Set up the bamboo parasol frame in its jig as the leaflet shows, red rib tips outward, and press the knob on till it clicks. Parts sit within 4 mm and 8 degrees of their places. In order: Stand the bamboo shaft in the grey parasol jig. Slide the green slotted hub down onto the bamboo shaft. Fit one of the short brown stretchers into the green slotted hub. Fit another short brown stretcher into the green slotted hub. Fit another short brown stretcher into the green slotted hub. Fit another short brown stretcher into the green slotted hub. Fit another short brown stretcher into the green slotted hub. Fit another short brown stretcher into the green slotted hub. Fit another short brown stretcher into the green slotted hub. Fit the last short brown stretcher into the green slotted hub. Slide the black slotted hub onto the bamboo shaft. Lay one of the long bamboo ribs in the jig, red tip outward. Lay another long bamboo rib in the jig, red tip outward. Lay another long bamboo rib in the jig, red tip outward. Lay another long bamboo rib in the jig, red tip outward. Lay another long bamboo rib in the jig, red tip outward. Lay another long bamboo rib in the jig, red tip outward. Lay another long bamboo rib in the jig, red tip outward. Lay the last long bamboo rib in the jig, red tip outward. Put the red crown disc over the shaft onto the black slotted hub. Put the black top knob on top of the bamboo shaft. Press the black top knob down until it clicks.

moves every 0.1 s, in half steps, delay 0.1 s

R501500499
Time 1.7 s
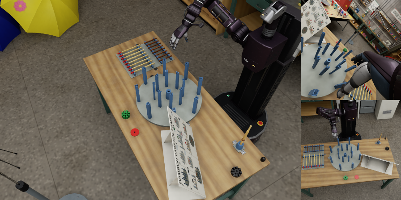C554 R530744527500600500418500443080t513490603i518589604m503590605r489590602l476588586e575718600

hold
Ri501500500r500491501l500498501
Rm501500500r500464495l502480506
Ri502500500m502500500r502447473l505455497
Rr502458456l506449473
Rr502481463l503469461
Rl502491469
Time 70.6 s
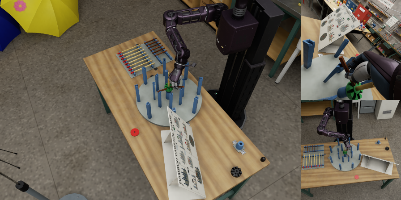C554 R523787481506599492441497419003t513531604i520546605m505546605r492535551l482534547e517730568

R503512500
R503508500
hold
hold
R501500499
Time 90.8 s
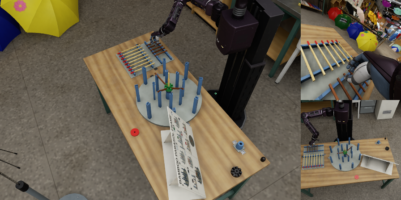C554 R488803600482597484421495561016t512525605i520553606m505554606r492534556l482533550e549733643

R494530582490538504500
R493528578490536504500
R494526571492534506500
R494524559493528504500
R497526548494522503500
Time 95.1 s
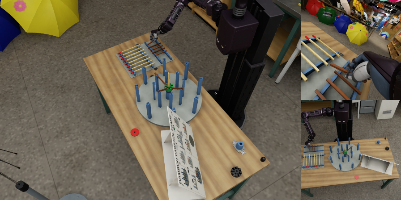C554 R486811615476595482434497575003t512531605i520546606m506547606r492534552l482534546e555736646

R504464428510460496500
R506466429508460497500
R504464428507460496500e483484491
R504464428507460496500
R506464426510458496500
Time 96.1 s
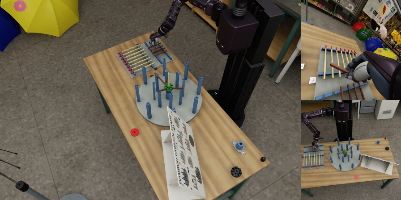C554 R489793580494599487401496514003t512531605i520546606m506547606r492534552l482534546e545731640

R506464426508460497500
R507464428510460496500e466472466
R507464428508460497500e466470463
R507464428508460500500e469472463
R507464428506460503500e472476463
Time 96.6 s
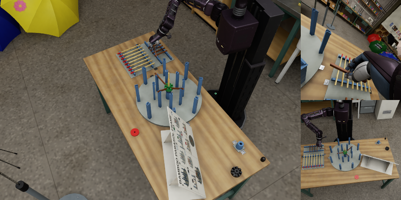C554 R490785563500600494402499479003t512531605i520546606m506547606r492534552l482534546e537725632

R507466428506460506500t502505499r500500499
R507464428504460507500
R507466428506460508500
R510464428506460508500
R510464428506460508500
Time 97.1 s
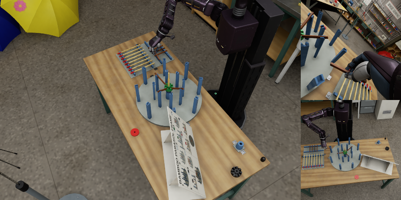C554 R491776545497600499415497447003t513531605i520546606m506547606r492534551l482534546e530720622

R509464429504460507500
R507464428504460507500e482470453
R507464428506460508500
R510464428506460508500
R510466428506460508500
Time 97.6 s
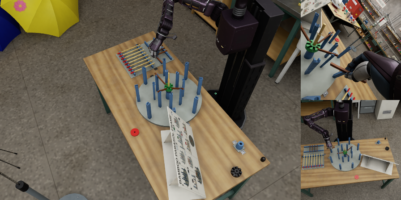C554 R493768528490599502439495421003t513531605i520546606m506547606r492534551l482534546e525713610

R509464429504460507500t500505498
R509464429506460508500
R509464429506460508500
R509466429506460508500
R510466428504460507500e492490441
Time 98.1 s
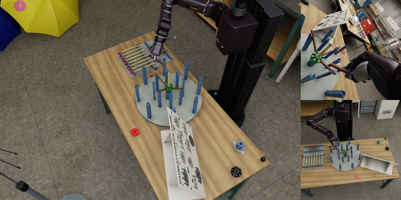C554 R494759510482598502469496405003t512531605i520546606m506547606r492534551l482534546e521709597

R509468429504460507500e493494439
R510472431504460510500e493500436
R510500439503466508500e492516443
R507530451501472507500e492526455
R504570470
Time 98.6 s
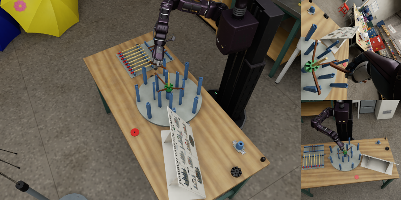C554 R496753493476597499502500400003t512531605i520546606m506547606r492534551l482534546e519709581

R501598487
R503606497499504501500
R503596500
R504578499499504501500
R504562499e497528494
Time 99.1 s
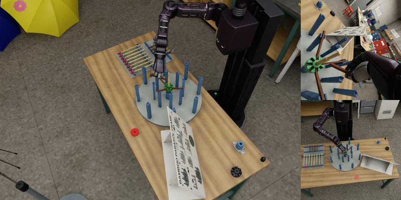C554 R496774490474597498507499400003t512531605i520546606m506547606r492534551l482534546e517720577

R504540499e499514493
R503524500
hold
R503504500
hold
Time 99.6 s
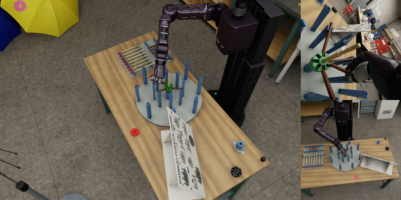C554 R496785489474597497506499400003t512531605i520546606m506547606r492534551l482534546e516725577

R501500499500502500500
hold
hold
hold
R504498499e501488499
Rt501505499m499497498e503474492
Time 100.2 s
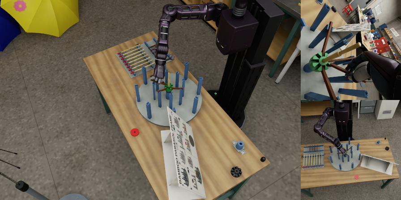C554 R496785490474597498505499400003t512531605i520546606m506547606r492534551l482534546e516725576

Re504464487
Re506462486
hold
hold
hold
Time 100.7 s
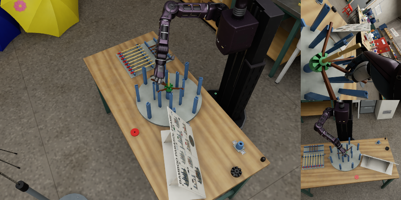C554 R496785489474597497505499400003t512531605i520546606m505546605r492534551l482534546e517718574

R501502499501498499500
R501504499503494497500
R503506497m500499499
R501504499500498497500
R501502499
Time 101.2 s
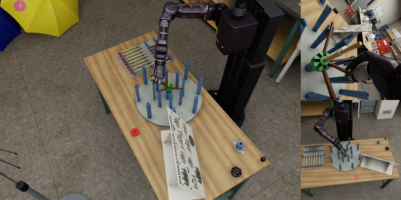C554 R496786489476597498508500400003t513531605i520546606m505547605r492534551l482534546e517719574

hold
hold
R503500497
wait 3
R504502499501502501500
R504506499501506501500
R504512499e501494493
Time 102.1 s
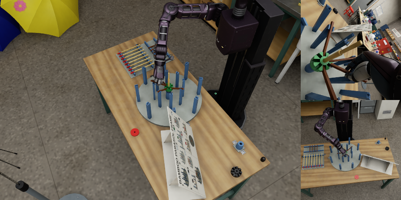C554 R496786489476597498507500400003t513531605i520546606m505547605r492534551l482534546e517720574

R503514500e501496496
R503512500
R503510500
hold
R501502499
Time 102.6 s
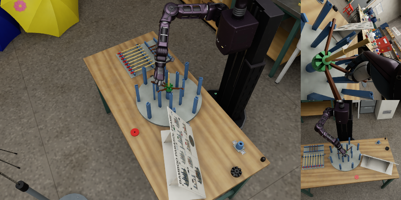C554 R496789489476597499505500400003t513531605i520546606m505547605r492534551l482534546e517720572

R501500499
hold
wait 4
R506498500
hold
R503498500
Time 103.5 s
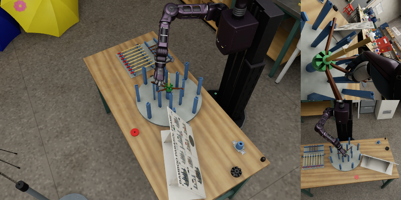C554 R496790489476597499505500400003t513531605i520546606m505547605r492534551l482534546e517720572

Rt500505498m500499500
R501500499
hold
R504504499
R503506500
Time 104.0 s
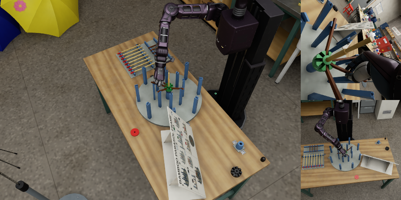C554 R496790489476597499505500400003t512531604i520546606m505547605r492534551l482534546e517720572

R503506500
Rt500503499i500498499m500499500
Rt500499500i500499500m500499500
Rt500498500i500502500m500502500
Rt500496500i500504500m500505500
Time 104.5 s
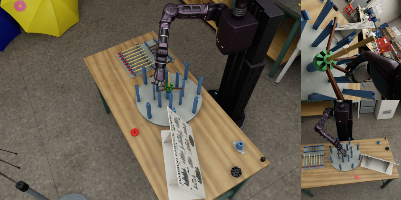C554 R496791490476597499505500400004t512530604i520546606m505547606r492534551l482534546e517721572

Rt500495500i500508500m500506500r500500501l500500501
Rt501497500i500506500m500504500r500500502l500499502
R503500497r500500503
Rl500499502
Rr500500502
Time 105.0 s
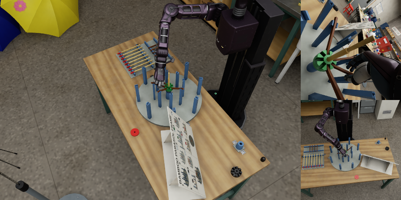C554 R496791490476597499505500400015t512526604i520553606m505553605r492534553l482533548e517721572

Rl500500501
Rl500500501
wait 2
R503474500
R503446503
R503422517499498501500
R506418537500496503500
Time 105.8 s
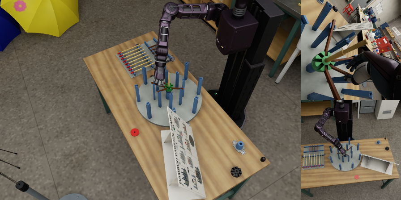C554 R496786490476597499505500400015t513526604i520554606m505553605r492534555l482533550e517718573

R507442572500492506500e508462579
R508476602500488508500e511480602
R510498620500484508500e517498622
R510504626500484508500e525510625
R510508623500484508500e534518622
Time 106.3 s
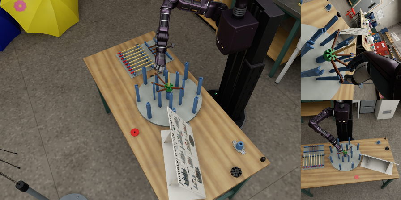C554 R497775509471596496513500401015t513526604i520554606m505553605r492534555l482533550e520712594

R510514623500484508500e544526623
R511518622499486507500e551536616
R511522622497486508500e561542612
R510532620497486508500e568550605
R508542616500486508500e568546588
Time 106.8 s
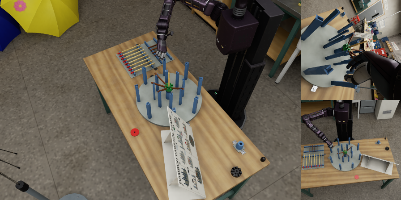C554 R499778539464593490525499403015t513526604i520554606m505553605r492534555l482533550e531718624

R508554610499486507500
R507564606499486507500
R507568603499488507500
R507570600499488507500
R507570600499488507500
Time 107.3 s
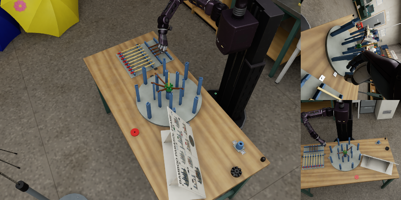C554 R501791566460590483537499407015t513526604i520554606m505553605r492534555l482533550e548730642

R505570599499486507500
R507566592499488507500
R505558579499490507500
R504550564500492506500
R501542547500494503500
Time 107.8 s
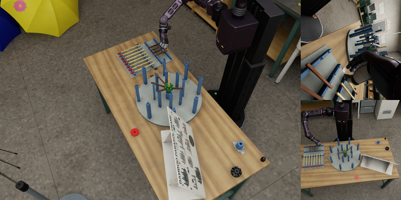C554 R502808590457587477546499411015t513526604i520554606m505553605r492534555l482533550e557735648

R501532524
R501522510501498501500
R501512501
hold
hold
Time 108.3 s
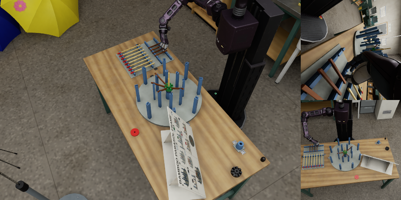C554 R502815596456586476548500413015t513526604i520554606m505553605r492534555l482533550e557737647

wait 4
R500500497
hold
hold
hold
R499514499
R496530499
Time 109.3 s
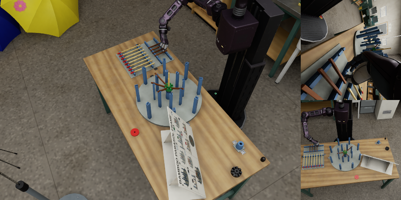C554 R502816596456586476548500413015t513526604i520554606m505553605r492534555l482533550e556737647

R496538499
R497534500
R500524500
R500514500
R501506499
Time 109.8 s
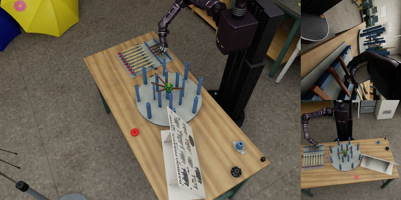C554 R501824596456587476548500413015t513526604i520554606m505553605r492534555l482533550e553741645

hold
hold
Rt500505500i500493500m500495500
hold
Rt500505500i500493499m500494500e504508501
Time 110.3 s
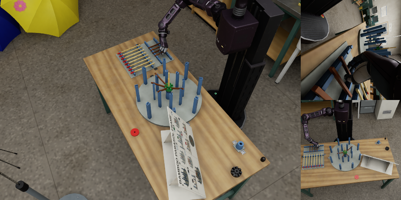C554 R501824597456586476548500413010t513528604i520550606m505551606r492534555l482533550e553741644

Rt500504500i499493499m500494500
Rt500504500i500495500m500494500
Rt500502499i499498499m500499499
Rt500505498i499497498m500499498r500500499l500500499
Ri499497498r500500498l500500498
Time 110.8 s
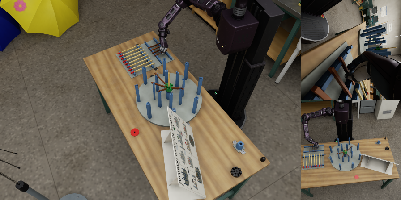C554 R501824596456587476548500413003t513530605i520545606m505546606r492534555l482533550e553742645

Ri499498498
Ri499498498r500500498l501501498
hold
hold
R500476497
R503450492500502500500t501505499r499500499l500500499
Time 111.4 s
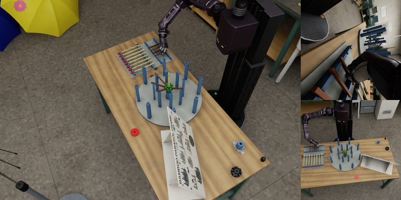C554 R501824596456587476548500413003t512530605i520545606m505546605r492534552l483534547e553742645

R507426467501504496500
R514420441504506490500i500500499
R520418418504508487500
R521422408506510486500
R521424405506510486500
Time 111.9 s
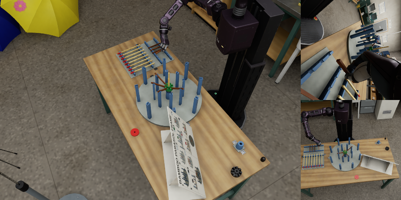C554 R504806585460590480544500410003t512530605i519543606m505546605r491534551l482534546e557736647

R521422405506510486500
R521422405504510484500e459480476
R523422407506510483500e451476467
R523422404506510483500e445472462
R524426405507512484500e444470455
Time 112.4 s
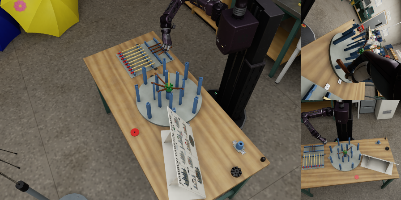C554 R510787562471595488537500407003t512530605i519543606m505546605r491534551l482534546e548732642

R524428402504512484500e439462442
R524432400504512484500e438464435
R526438395503512483500e438464423
R526444393504512482500e439460414
R526448390504512482500e445454405
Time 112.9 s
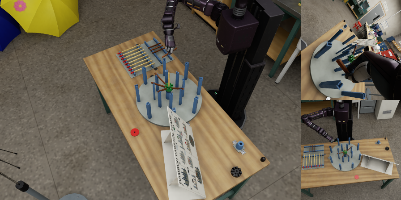C554 R516771538483598495527500404003t512530605i519543606m505546605r491534551l482534546e533723627

R524450391503512483500
R526450393503512483500
R527448391503512483500
R527448391503512483500e478464395
R526454393503512483500e486466398
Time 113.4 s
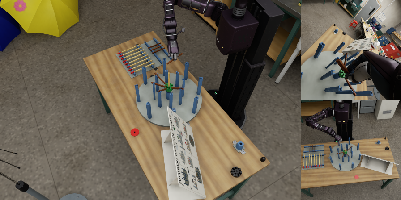C554 R522758511498600500517500401003t512530605i519543606m505546605r491534551l482534546e521713602

R524480405501510484500e492478409
R521514422501510487500t503506498i500501499
R513562453501510493500
R506596480501508499500
R503606497501506501500
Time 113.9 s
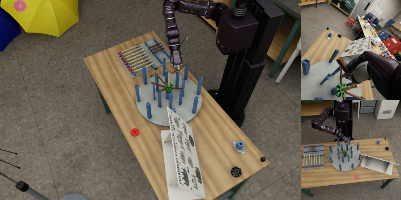C554 R526761492509600502508502400003t512530605i519544606m505546605r491534551l482534546e519710581

R503598500501504501500e493536487
R503580500501504501500
R501562499
R501542499500502500500
R501526499500502500500
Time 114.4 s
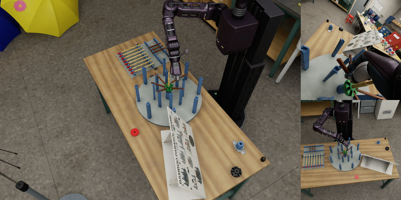C554 R526782492508600503505503400003t513530605i519544606m505546605r491534551l482534546e517719578

R503512500
hold
hold
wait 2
R503506497
R506514497501502499500
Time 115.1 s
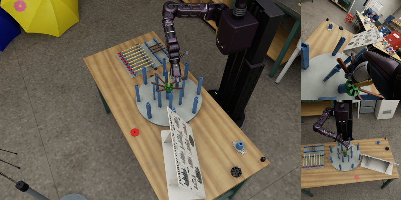C554 R527785492509600503504503400003t513530605i519544606m505546605r491534551l482534546e517721578

R506520497
R503518497
R501516499
R500512500
R500508500
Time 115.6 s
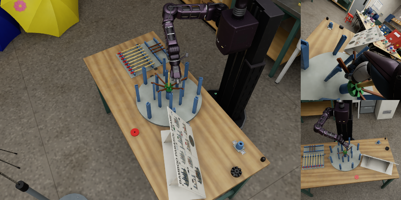C554 R527789492509599504503503400003t513530604i519544606m505546605r491534551l482534546e516723577

hold
hold
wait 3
R504500499
hold
hold
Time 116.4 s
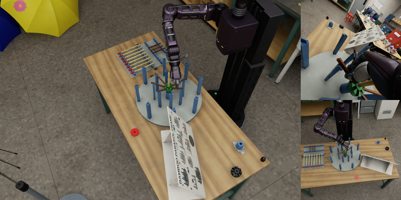C554 R527790492509600504503503400003t513530604i519544606m505546605r491534551l482534546e516724577

hold
R503502500
R503506500t501506499i500499499
hold
R501504499t501504499i501501500m500499500
R501502499t501502499i500501500
R501502499t500499500m500501500
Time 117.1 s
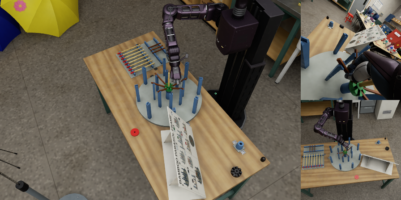C554 R527791492509600504503503400003t512530605i520544606m505547605r491534551l482534546e516725577

Rt500497500i500504501m500503500
Rt500495500i500508502m500506500
Rt501494499i500513500r500500502l500500501
Rt501498500i500509499l500499502
Rt500501500i500504498r500499502
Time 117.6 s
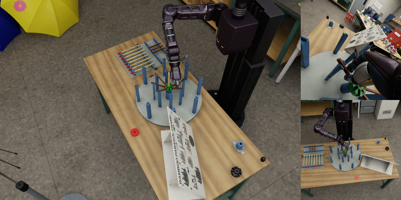C554 R527791492509600504503503400014t512525605i519550607m505552605r491534552l482534546e516725576

Ri500500499m500501500r500500502l500499502
hold
Rr500500502
Ri501499500l501500501
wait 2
Re501488493
Re503472489
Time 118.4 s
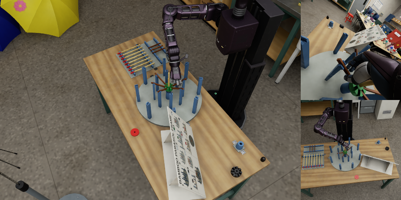C554 R527791492509600504503503400015t512526605i520553605m505553605r491533556l482532550e516725576

Re506456483
Re507456482
hold
hold
hold
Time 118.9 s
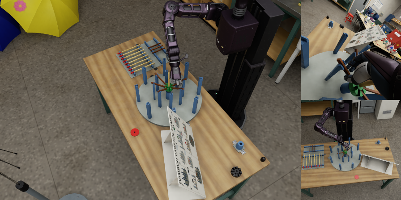C554 R527791492509600503503503400015t512526605i520553605m505553605r491533556l482532550e517717573

R503476500
R503448500e504472510
R501420499e507460518
R501406504500498500500e510454524
R494412531497496503500e510460552
